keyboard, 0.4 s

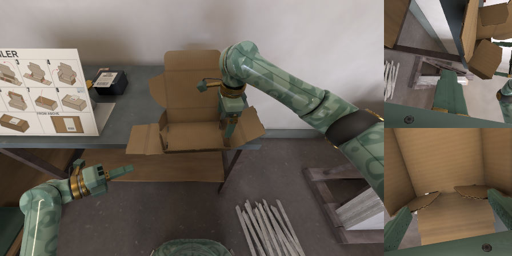R 112 381 335, 0 100 -3, -8 3 100, 109. L -213 473 199, 81 30 51, 33 -94 3, 0. Base. Head 0 52. Camera 466, 0 78 62, 100 0 0

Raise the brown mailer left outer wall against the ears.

R> a7 L> a1 f13 w39
